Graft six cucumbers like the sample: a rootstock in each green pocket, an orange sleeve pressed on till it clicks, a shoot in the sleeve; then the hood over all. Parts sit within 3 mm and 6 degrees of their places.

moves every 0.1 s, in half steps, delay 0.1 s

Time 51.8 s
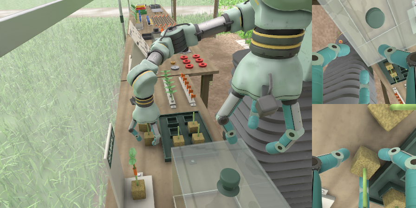C532 R482625399500600500600500508054t500465647i530517646m470517646e513555462 L535561324500600500400500492054t500535647i530482647m469483647e586506275

hold
hold
Rt500509500i493496500m507496500
Rt500512500i490494500m510494500
Rt500511500i490494500
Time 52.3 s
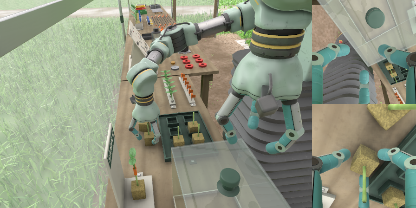C532 R482624399500600500600500508047t500469647i528516646m472516646e513554462 L535561324500600500400500492054t500535647i530482647m469483647e586506275

Rt500503499i496498499m504498499
Rt500503498i493497497m507497497
Ri492496496
Rt500504498
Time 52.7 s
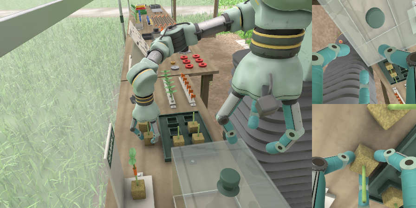C532 R482624399500600500600500508037t500475646i524513646m476513646e513554462 L535561324500600500400500492054t500535647i530482647m469483647e586506275

Ri493497497
hold
hold
R504480502t500503499
R506464502
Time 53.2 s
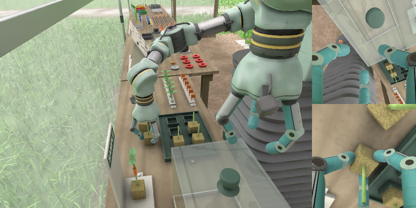C532 R482624399500600500600500508037t500475646i524513646m476513646e513554462 L535561324500600500400500492054t500535647i530482647m469483647e586506275

R525450508
R549448518
R578454527
R594464532e502498552
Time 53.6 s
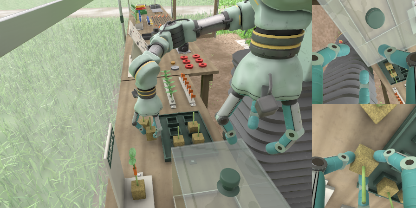C532 R486617400500600500600500508037t500475646i524513646m476513646e512550466 L535561324500600500400500492054t500535647i530482647m469483647e586506275

R600478532
R590490528
R563508519502498500500
R535520511
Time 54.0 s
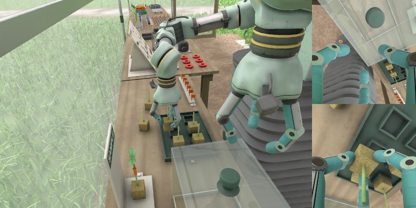C532 R503612406499600499600501508037t500475646i524513646m476513646e512550476 L535560324500600500400500492054t500535647i530482647m469483647e586506275

R516520505
R506508504
hold
hold
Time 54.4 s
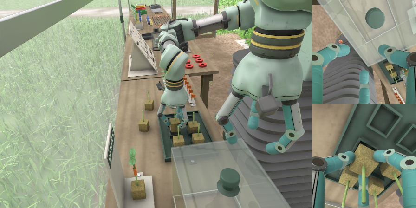C532 R507616407499600500600501509037t500475646i524513646m476513646e513552477 L535561324500600500400500492054t500535647i530482647m469483647e586506275

hold
R502502500
R502510498
R504516500
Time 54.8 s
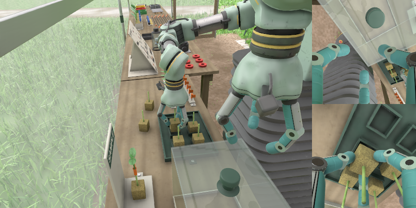C532 R507616407499600500600500509037t500475646i524513646m476513646e513552477 L535560324500600500400500492054t500535647i530482647m469483647e586506275

R504516500i493498498m508498497
R504518502
R502518502
R502516502
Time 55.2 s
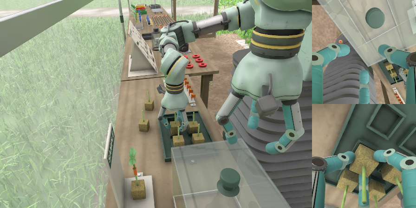C532 R508619407500600500600500508037t500475646i524513646m476513646e513555476 L535561324500600500400500492054t500535647i530482647m469483647e586506275

R502512502
R502508502
hold
hold
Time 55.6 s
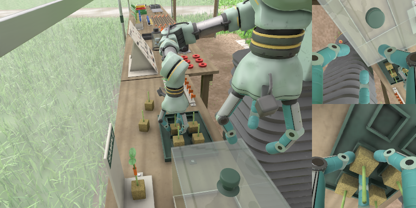C532 R508622407499600500600500509037t500475646i524513646m476513646e514557476 L535561324500600500400500492054t500535647i530482647m469483647e586506275

Rm507497498
hold
Rt500502499i494499498m505498498
Rt500501500i498500500m502499500
Rt500499500i501500500m499500500
Rt500498500i502501500m498501500
Rt500496500i503502500m497502500
Rt500495500i504503500m497503500
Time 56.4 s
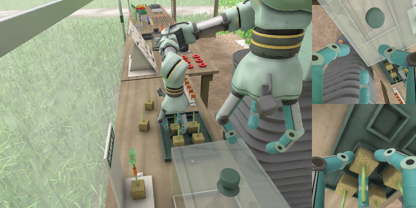C532 R508622407500600500600500509040t500474646i525513646m475513646e514557476 L535561324500600500400500492054t500535647i530482647m469483647e586506275

Rt500493500i504503500m496503500
Rm497503500
Ri502502500
Rt500498500
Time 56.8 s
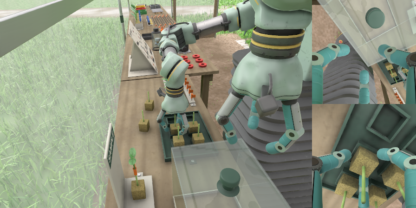C532 R508622407500600500600500509051t500467646i529516646m471516646e514557476 L535561324500600500400500492054t500535647i530482647m469483647e586506275

R502494502
R502482502
R502464502
R500440502500502500500
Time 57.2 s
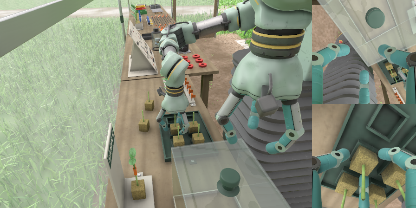C532 R508621407500600500600500509054t500465646i530517646m470517646e514556476 L535561324500600500400500492054t500535647i530482647m469483647e586506275

R491424507500506500500
R462428519500512500500
R429442532500520500500
R406460542498524500500
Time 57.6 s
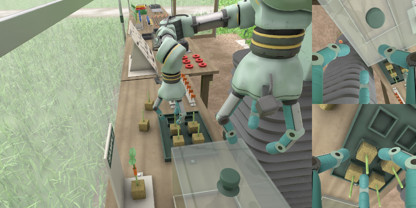C532 R503609408499600500600501504054t500465646i530517646m470517646e512548478 L535560324500600500400500492054t500535647i530482647m469483647e586506275

R400472546498526500500
R406480544500526500500
R416482539500526500500
R435484531500524500500
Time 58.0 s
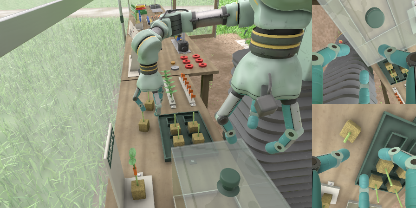C532 R485604416500600500599500487054t500465646i530517646m470517646e512543481 L535561324500600500400500492054t500535647i530482647m469483647e586506275

R454488524500522502500
R475494514500516502500
hold
hold
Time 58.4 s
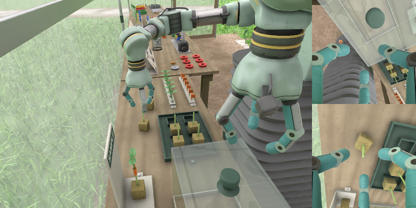C532 R477602420500600500597500475054t500465646i530517646m470517646e512541481 L535561324500600500400500492054t500535647i530482647m469483647e586506275

R504496500500500500500
hold
R504500502
R502512502500498500500
R502528502500496500500
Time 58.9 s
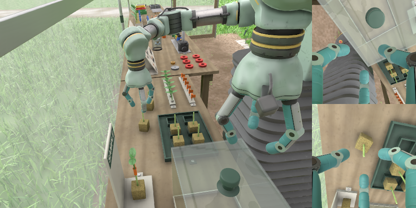C532 R477602420500600500597500474054t500465646i530517646m470517646e512541481 L535561324500600500400500492054t500535647i530482647m469483647e586506275

R502548502500494500500
R502564502500494500500
R502572502
R502574502500496500500
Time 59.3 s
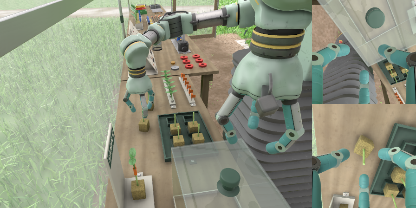C532 R477610420500600500597500477054t500465646i530517646m470517646e512546481 L535561324500600500400500492054t500535647i530482647m469483647e586506275

R502562502
R502544502
R502522502
hold
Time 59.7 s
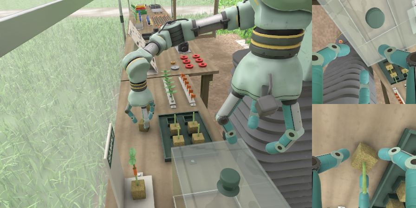C532 R477622420501600500598499479054t500465646i530517646m470517646e513554479 L535561324500600500400500492054t500535647i530482647m469483647e586506275

hold
hold
Rt500503500i497498500m503498500
Rt500511500i490494500m509494500
Rm509494500
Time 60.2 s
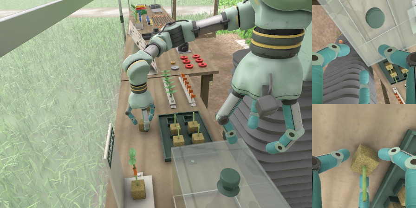C532 R477624420500600500598500479051t500467646i529517646m471517646e513555479 L535560324500600500400500492054t500535647i530482647m469483647e586506275

Rt500502500i499500500m501500500
Rt500500499i496498498m504498498
Rt500502499i492496497m508497497
Rt500504499i492496497m508496497
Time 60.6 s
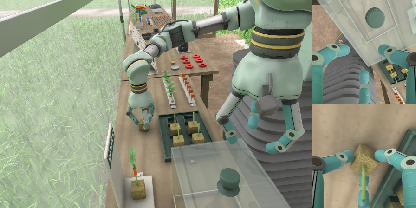C532 R477624420500600500598500479040t500473646i525514646m475513646e513554479 L535561324500600500400500492054t500535647i530482647m469483647e586506275

Rt500504499i492496498m508496498
hold
Rm508497498
Ri492498497
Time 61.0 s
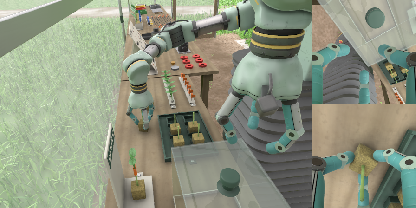C532 R477624420500600500598500479037t500474645i524512646m476512646e513554479 L535561324500600500400500492054t500535647i530482647m469483647e586506275

hold
R502496502
R502482502
R506468502500498500500
R528454506500492500500e499484516
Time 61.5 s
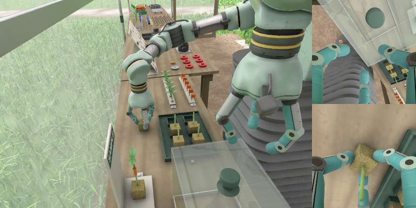C532 R477623420500600500598500479037t500474645i524512646m476512646e513554479 L535561324500600500400500492054t500535647i530482647m469483647e586506275

R553452509500488500500e501482530
R581460513500484500500m508498497e506488545
R599470514500484500500
R613482516500484500500
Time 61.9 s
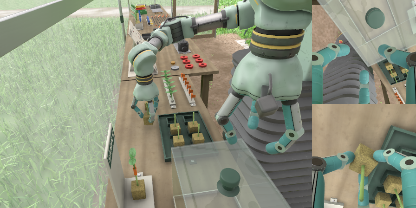C532 R484615421500600500599500485037t500474645i524512646m476512646e514550485 L535561324500600500400500492054t500535647i530482647m469483647e586506275

R615482516500484500500
R615484516500484500500
R613486518500484498500
R603492515500484498500
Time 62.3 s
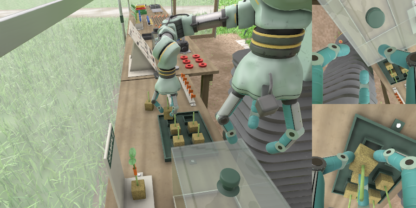C532 R505612423499600500600501496037t500474645i524512646m476512646e516550493 L535560324500600500400500492054t500535647i530482647m469483647e586506275

R591500514500484498500
R563514509500486498500
R536524507500488498500
R514520503
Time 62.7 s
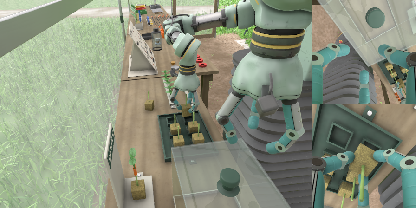C532 R522612426499600500600501506037t500474645i524512646m476512646e517552495 L535560324500600500400500492054t500535647i530482647m469483647e586506275

hold
hold
hold
R504504500
R504510500
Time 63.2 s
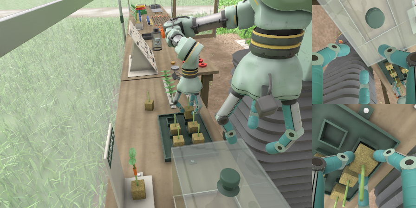C532 R523615426500600500600500508037t500474645i524512646m476512646e517553495 L535561324500600500400500492054t500535647i530482647m469483647e586506275

R504516500
R500516502
R500518502
R502518502m509498497
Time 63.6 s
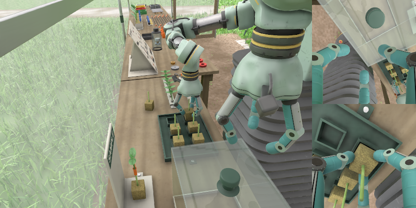C532 R524617426500600500600500509037t500474645i524512646m476512646e517555495 L535561324500600500400500492054t500535647i530482647m469483647e586506275

R504516502
R502512502
R502508502
hold
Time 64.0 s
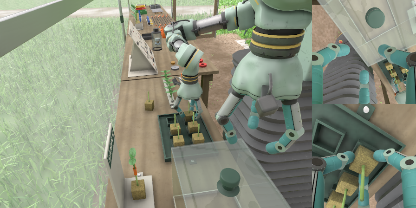C532 R524621426500600500600500508037t500474645i524512646m477513646e518557495 L535561324500600500400500492054t500535647i530482647m469483647e586506275

hold
Ri491498497
hold
Rt500502499i493499498m506498498
Rt500501500i498499500m502499500
Rt500499500i501500500m499500500
Rt500498500i502501500m498501500
Rt500496500i503502500m497502500
Rt500495500i504503500m497503500
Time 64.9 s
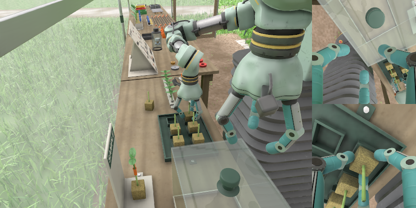C532 R524622426500600500600500508040t500474645i526513646m475513646e518558495 L535561324500600500400500492054t500535647i530482647m469483647e586506275

Rt500494501i504503500m496503500
Rt500495501i503503500
Rm497502500
hold
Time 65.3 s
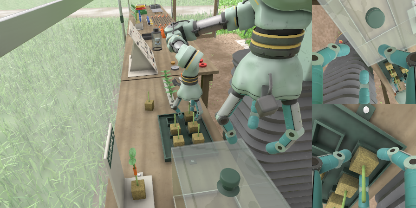C532 R524622426500600500600500508049t500468646i529516646m472516646e518558495 L535561324500600500400500492054t500535647i530482647m469483647e586506275

R502494502t500499500
R502480502
R502462502
R500436502500502502500
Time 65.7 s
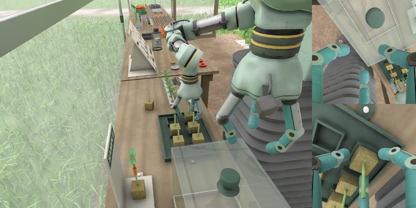C532 R524620426500600500600500509054t500466646i530517646m470517646e518557495 L535561324500600500400500492054t500535647i530482647m469483647e586506275

R498416504500504502500
R483402515498508500500
R465404529500512500500
R440428549500516500500
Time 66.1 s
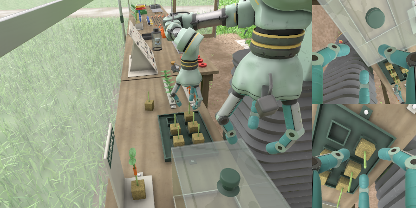C532 R522605427500600500600500505054t500466646i530517646m470517646e516548496 L535561324500600500400500492054t500535647i530482647m469483647e586506275

R420458564500516500500
R410488573500516500500
R407504575500516500500
R405512574500514500500
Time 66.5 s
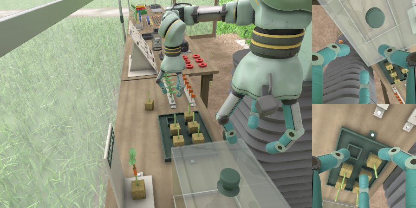C532 R507598438500600500600500495054t500466646i530517646m470517646e519540506 L535560324500600500400500492054t500535647i530482647m469483647e586506275

R406512572500516500500
R412512569500516502500
R423510562500516502500
R440508551500514502500
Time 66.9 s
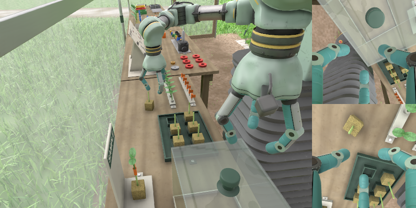C532 R489601451500600500599500485054t500466646i530517646m470517646e523540512 L535561324500600500400500492054t500535647i530482647m469483647e586506275

R457504537500514500500
R476502520
hold
hold
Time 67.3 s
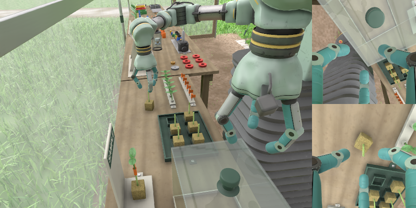C532 R481602457501600499597499477054t500466646i530517646m470517646e524540514 L535560324500600500400500492054t500535647i530482647m469483647e586506275

hold
hold
hold
R502510502500502502500
R502528502
